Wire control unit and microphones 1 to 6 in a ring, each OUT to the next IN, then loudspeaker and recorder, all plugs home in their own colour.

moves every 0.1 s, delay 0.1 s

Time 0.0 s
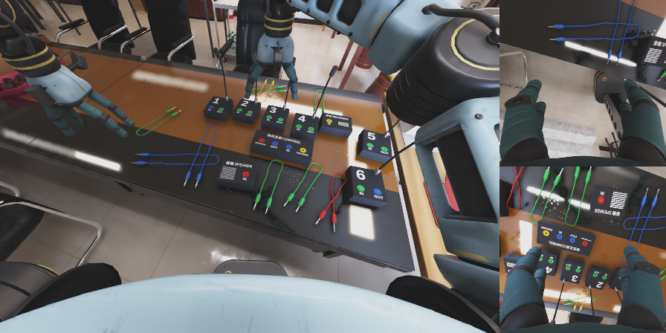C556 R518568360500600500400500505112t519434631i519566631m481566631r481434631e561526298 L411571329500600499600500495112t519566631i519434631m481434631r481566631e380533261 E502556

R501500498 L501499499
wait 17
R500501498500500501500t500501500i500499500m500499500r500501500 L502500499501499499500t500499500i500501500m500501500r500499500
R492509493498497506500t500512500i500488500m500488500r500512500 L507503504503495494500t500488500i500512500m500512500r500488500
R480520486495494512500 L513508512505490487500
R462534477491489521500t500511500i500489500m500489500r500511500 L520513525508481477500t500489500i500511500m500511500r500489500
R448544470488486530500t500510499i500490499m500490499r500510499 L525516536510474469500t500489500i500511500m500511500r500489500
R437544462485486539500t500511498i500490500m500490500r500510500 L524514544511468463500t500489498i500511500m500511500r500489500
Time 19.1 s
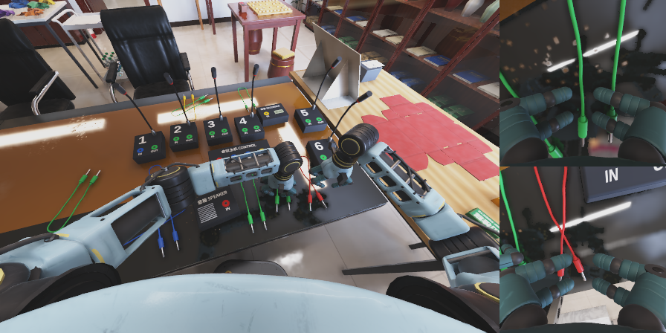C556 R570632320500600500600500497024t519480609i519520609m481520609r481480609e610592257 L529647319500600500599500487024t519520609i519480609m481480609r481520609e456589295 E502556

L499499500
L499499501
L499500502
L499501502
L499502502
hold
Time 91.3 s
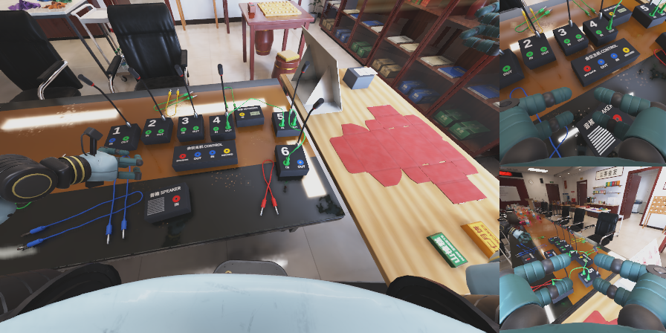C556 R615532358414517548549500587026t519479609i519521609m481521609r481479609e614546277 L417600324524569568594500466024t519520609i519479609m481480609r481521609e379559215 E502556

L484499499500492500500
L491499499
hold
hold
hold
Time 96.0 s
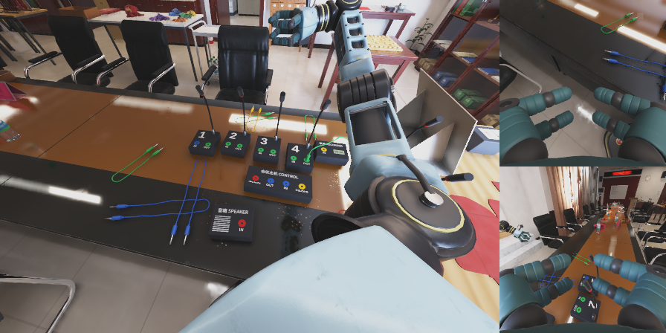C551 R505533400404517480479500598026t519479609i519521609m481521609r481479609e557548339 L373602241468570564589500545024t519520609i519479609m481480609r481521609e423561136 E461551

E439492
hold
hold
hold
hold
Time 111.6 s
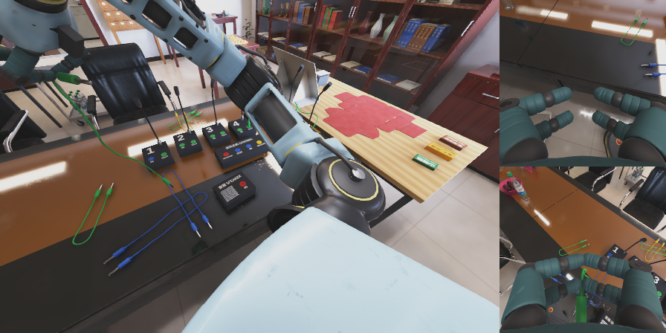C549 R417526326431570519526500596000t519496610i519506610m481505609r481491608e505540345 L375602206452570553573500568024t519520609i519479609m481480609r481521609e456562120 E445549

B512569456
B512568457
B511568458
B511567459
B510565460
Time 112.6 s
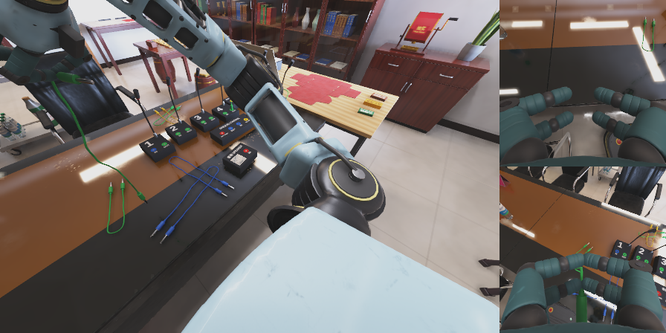C549 R417526326431570519526500596000t519496610i519506610m481504608r481492608e505540345 L376602206452570553573500568024t519520609i519479609m481480609r481521609e456562120 E445549

B508548470
B507543473
B506539476
B505534479
B504530481
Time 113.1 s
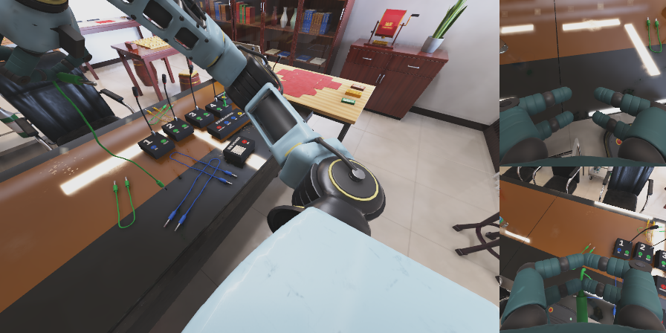C549 R418526326431570519526500596000t519496610i519506610m481504608r481492608e505540344 L376602206452570553573500568024t519520609i519479609m481480609r481521609e455562120 E445549

B503525484
B502520488
B502514491
B502509494
hold
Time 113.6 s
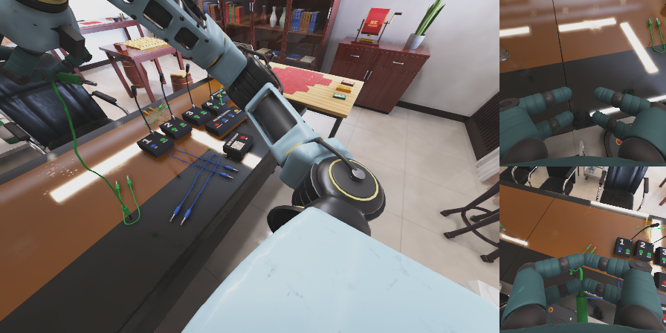C549 R418526326431570519526499596000t519496610i519506610m481504608r481492608e505540344 L376602206452570553573499568024t519520609i519479609m481480609r481521609e453562119 E445549

hold
hold
hold
hold
hold
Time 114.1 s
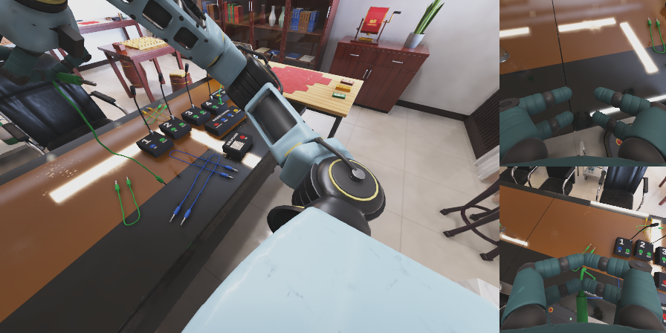C549 R417526326431570519526500596000t519496610i519506610m481504608r481492608e504539342 L375602205451570553573500568024t519520609i519479609m481480609r481521609e452562118 E445549

hold
hold
hold
hold
E503500
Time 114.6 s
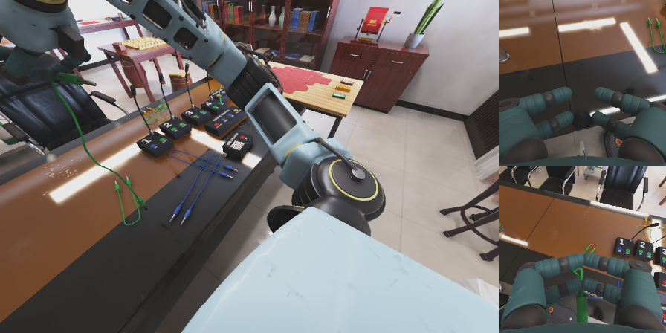C549 R417526326431570519526500596000t519496610i519506610m481504608r481492608e504539342 L375602205452570553573500568024t519520609i519479609m481480609r481521609e452562118 E445549

E520499
E549496
E584492
E614489
E632487
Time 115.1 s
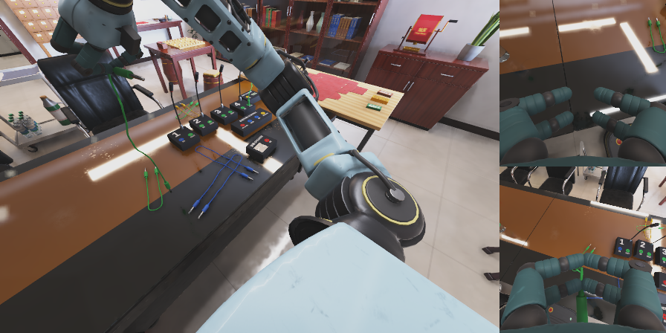C548 R441526342437570534547500588000t519496610i519506610m481504608r481492608e529540339 L373603234464570562587500550024t519520609i519479609m481480609r481521609e429562132 E458547

E636487
E625488
E600490
E565494
hold
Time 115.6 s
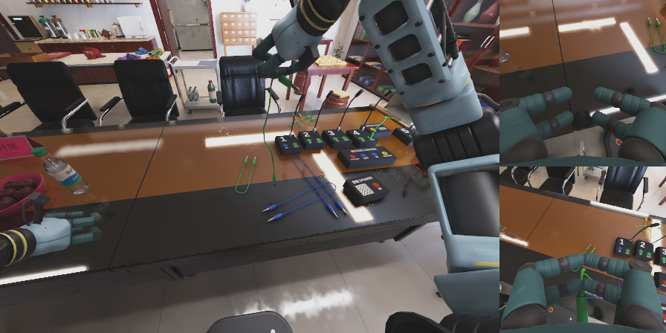C544 R521528355471570565591500542000t519496610i519506610m481504608r481492608e589541299 L401604310510570571599500487024t519520609i519479609m481480609r481521609e384564195 E495544

hold
hold
hold
hold
hold
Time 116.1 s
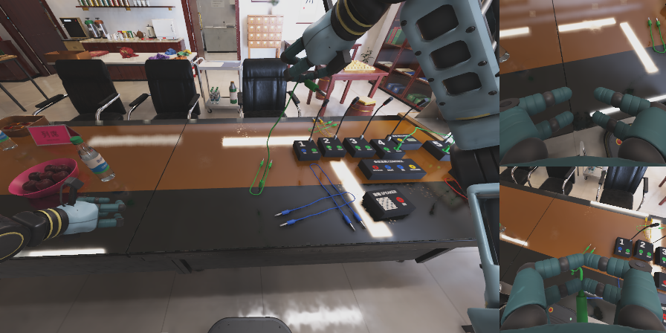C544 R530528353476570567594500535000t519496610i519506610m481504608r481492608e594541292 L408604318515570570598500480024t519520609i519479609m481480609r481521609e382564204 E500544

hold
hold
hold
hold
hold
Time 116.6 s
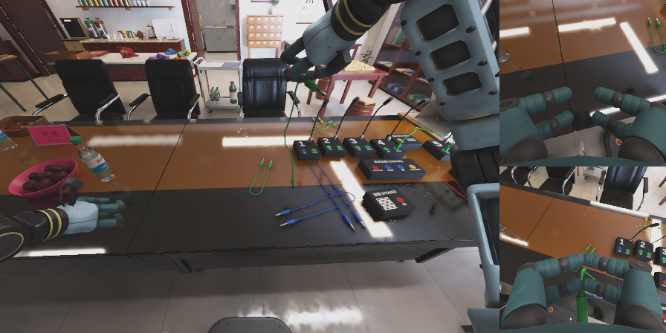C544 R530528353476570567594500535000t519496610i519506610m481504608r481492608e594541292 L408604318515570570598500480024t519520609i519479609m481480609r481521609e382564204 E500544

hold
R499500498
R489502497503498501500
R475505496505495502500
R459509494509492504500
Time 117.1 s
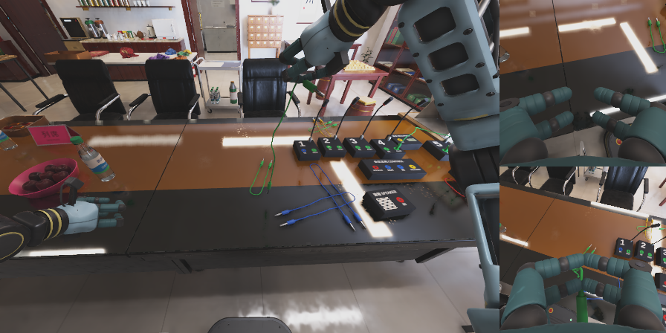C544 R528528353475569568593499535000t519496610i519506610m481504608r481492608e594541292 L408604318515570570598500480024t519520609i519479609m481480609r481521609e381564204 E500544

R446513492511489506500
R435515490513487507500
R428517489514486508500e481518511
R424517488515485509500
R423518488515484510500
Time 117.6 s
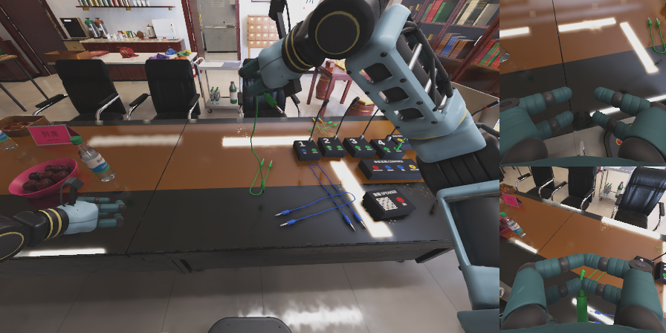C544 R505533351460555573587499549000t519496610i519506610m481504608r481492608e588547296 L408604318515570570598500480024t519520609i519479609m481480609r481521609e382564204 E500544

R423518487515484511500
R423518487515484512500
R423518487514484513500e465527508
R424519487514483513500e464527506
R428525488513482514500e468534502
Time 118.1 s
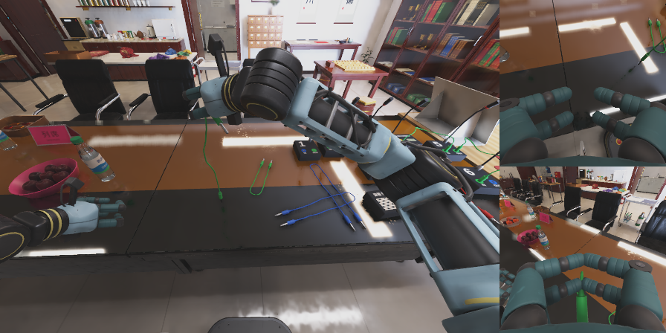C544 R473540347438534571575500566000t519496610i519506610m481504608r481492608e576556301 L408604318515570570598500480024t519520609i519479609m481480609r481521609e382564204 E500544

R436533490512482514500e472538499
R462546495509482512500
R491559500506482508500
R520566505502483503500e541528486
R539567509499485498500e552508486
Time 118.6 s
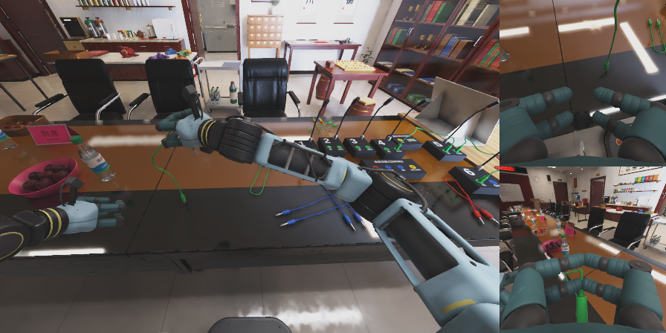C544 R455556345419515557558500582000t519496610i519506610m481504608r481492608e570570300 L408604318515570570598499480024t519520609i519479609m481480609r481521609e382564204 E500544

R549564511496487492500e555482489
R553560512494489488500e552459491
R552553513492491486500e541440494
R551546515492493485500e528436495 Le500502502
R551542518492495484500e522462493
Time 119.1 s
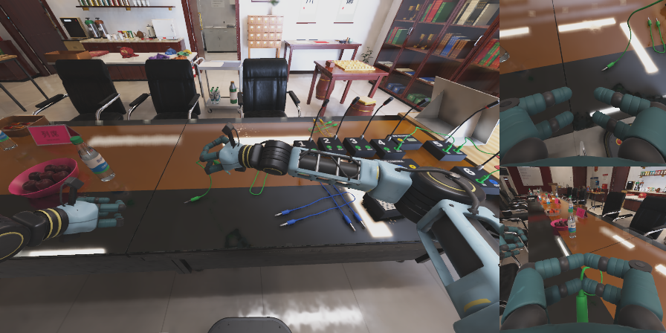C544 R472581348413528540542499591000t519496610i519506610m481504608r481492608e589565296 L408604318515570570598500480024t519520609i519479609m481480609r481521609e382564204 E500544

R553544519493495482500e518492491
R554549517492493481500e516515490
R554554514492491480500
R554556513492491480500
R554557512493491479500
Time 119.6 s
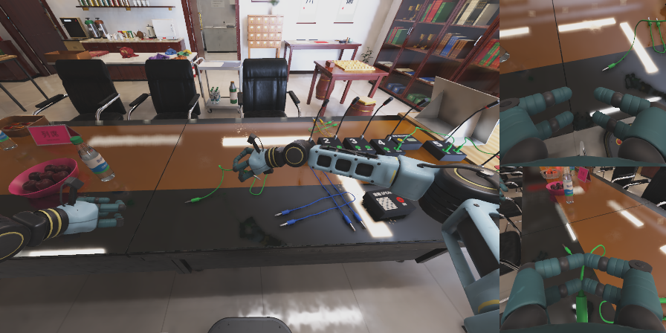C544 R493601355420553530535500594000t519496610i519506610m481504608r481492608e596560292 L408604318515570570598500480024t519520609i519479609m481480609r481521609e382564204 E500544

R555558510494492479500
R556559507495492480500
R556558504496492483500e500511498
R553555501497493488500
R549551499498494492500
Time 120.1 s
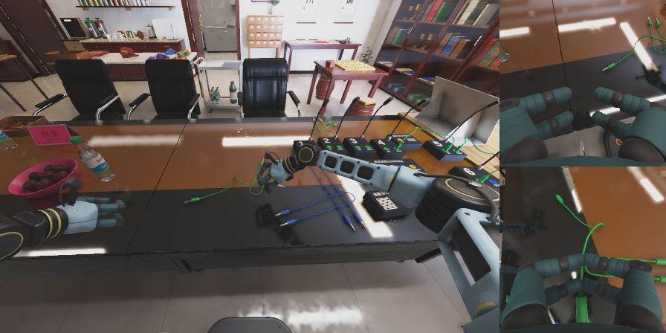C544 R515625358434573516524500597000t519496610i519506610m481504608r481492608e597567291 L408604318515570570598500480024t519520609i519479609m481480609r481521609e382564204 E500544

R543546497499495496500
R537540497500495499500
R531533496500496501500
R525527497500497501500
R519520497500498501500
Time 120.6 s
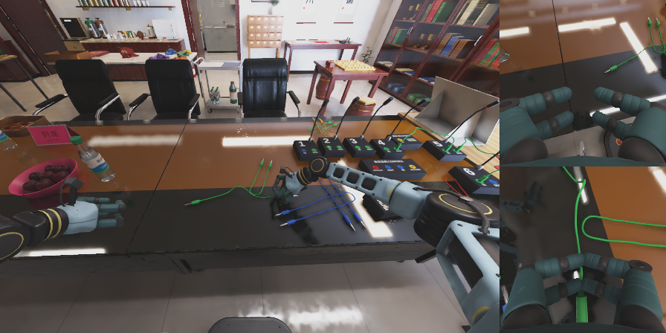C544 R530642357436576511517500599000t519496610i519506610m481504608r481492608e599574287 L408604318515570570598500480024t519520609i519479609m481480609r481521609e382564204 E500544

R512513498
R507507498
hold
hold
hold
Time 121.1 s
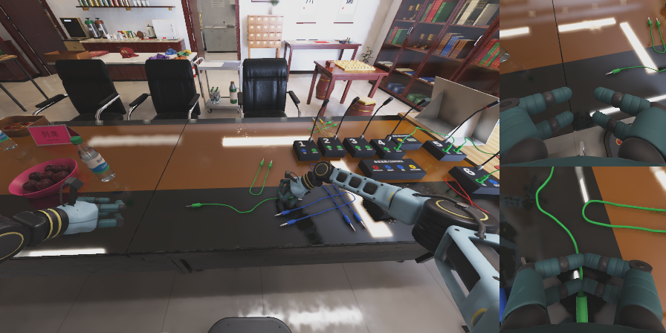C544 R534647357435575510515500599000t519496610i519506610m481504608r481492608e599577286 L408604318515570570598500480024t519520609i519479609m481480609r481521609e382564204 E500544

hold
hold
hold
R499499500
hold
hold
R500499499
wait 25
Ri500487489m500490492r500510493
Rt500500498i500495495m500499497r500502498
Rt500484503i500512502m500514504r500488504
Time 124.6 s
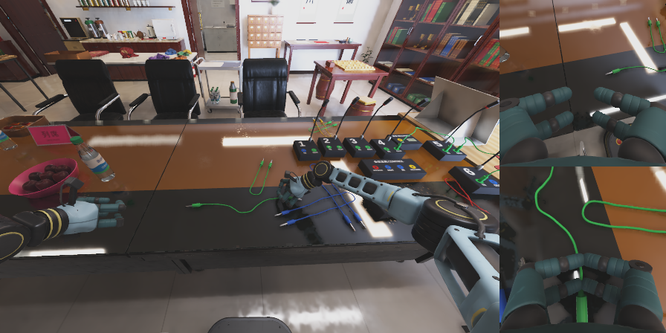C544 R534647357435575510515500599000t519496610i519506610m481504608r481492608e599577286 L408604318515570570598500480024t519520609i519479609m481480609r481521609e382564204 E500544

Rt500476505i500523504m500525506r500479506
Rt500477504i500523504m500526505r500477506
Rm500517503r500485504
Rm500510501
Rm500506501
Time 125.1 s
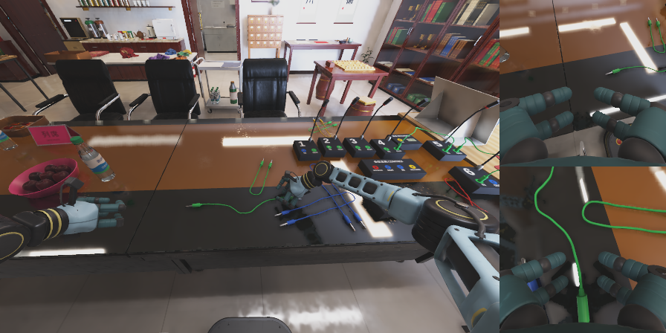C544 R534646357435575510515500599041t519471614i519528614m481529614r481471614e599577286 L408604318515570570598500480024t519520609i519479609m481480609r481521609e382564204 E500544

R500497499r500498501
R500487499500500498500
R500477499499500494500
R500472499498499485500m500501500e500470510
R499473499497499477500m500500499e491463517
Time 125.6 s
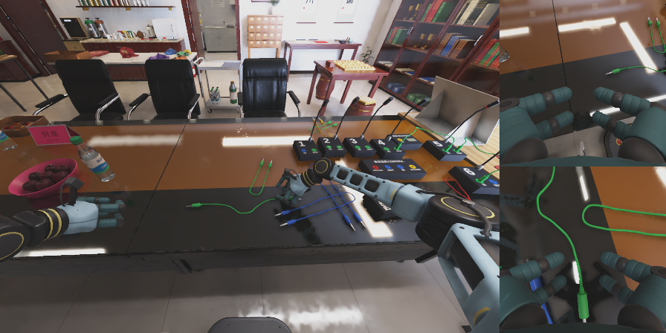C544 R534642357438578509515500599044t519470614i519530614m481531615r481469615e600575286 L408604318515570570598500480024t519520609i519479609m481480609r481521609e381564204 E500544

R499477499496500470500r500500499
R500482500496500466500
R501486500496500466500
R502489500496500468500m500501500
R502491500497501472500
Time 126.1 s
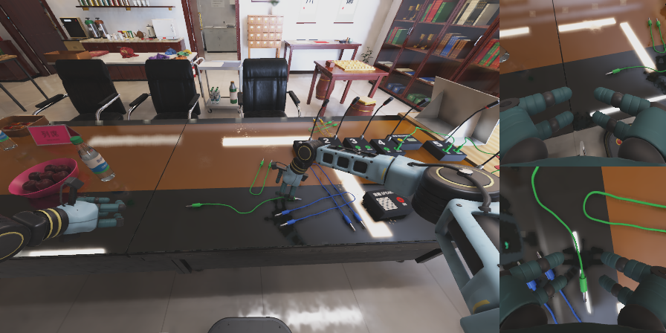C544 R535635357473596504514500599044t519470614i519530614m481530614r481470614e594561294 L408604318515570570598500480024t519520609i519479609m481480609r481521609e382564204 E500544

R502493499497501478500
R502495499498500484500
R501496499499500490500
R501498499499500494500
hold
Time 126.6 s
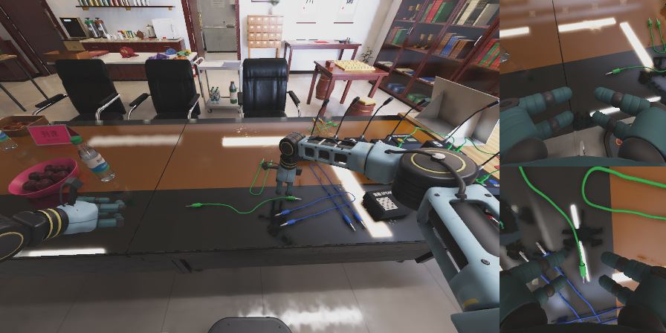C544 R536633357498600500515500599044t519470614i519530614m481530614r481470614e583556299 L408604318515570570598500480024t519520609i519479609m481480609r481521609e382564204 E500544

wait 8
R501500499
hold
hold
R501501499t500501499i500499499m500499499r500501499 L502499500500501500500
R501507498t500509495i500491495m500491495r500509495 L508500504497505501500
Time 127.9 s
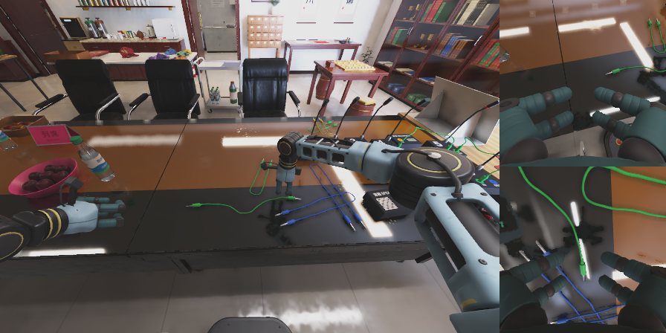C544 R536633357500600500515500599044t519470614i519530614m481530614r481470614e582556299 L408604318515570570598500480024t519520609i519479609m481480609r481521609e382564204 E500544

R501515497e498505500 L516500509494510502500
R501520496t500504498i500496498m500496498r500504498e497505500 L526501516490516503500
R501521497501500500500t500501498i500497497m500497497r500503497e497506500 L534501522487521505500
R502517497t500501499i500499499m500499499r500501499e499508500 L540502526484525507500
R502513498t500505497i500493496m500493496r500507496e499508500 L545504527483528509500
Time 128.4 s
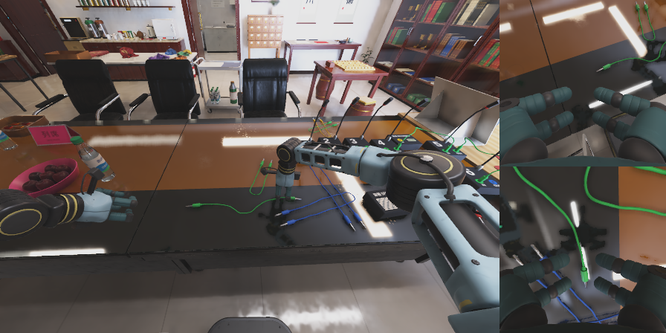C544 R536640356500600500515500599029t519477609i519522609m481522609r481478609e581558299 L416605323524578558593500462024t519520609i519479609m481480609r481521609e377562216 E500544

Rt500508496i500490494m500490494r500511494e498505501 L548507528483530510500
Rt500508496i500487493m500488493r500513493 L549510528484531511500
Rt500498502i500502502m500502502r500498502 L548516527485531513500
L547522526486530514500
Ri500508505r500492505 L547527525488530515500
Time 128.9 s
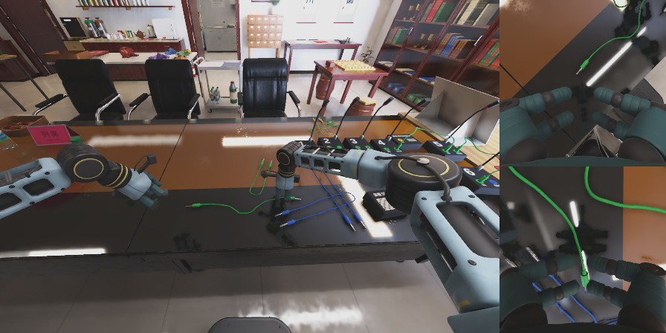C544 R536642355500600500515500599015t519483607i519514605m481514605r481486605e581560299 L434610333528592527570500428024t519520609i519479609m481480609r481521609e376553250 E500544

L547532525489530516500
Rm500502501 L545538525491530517500
L544542524492529517500
L540545522495526516500
L535545519496523515500e557514547
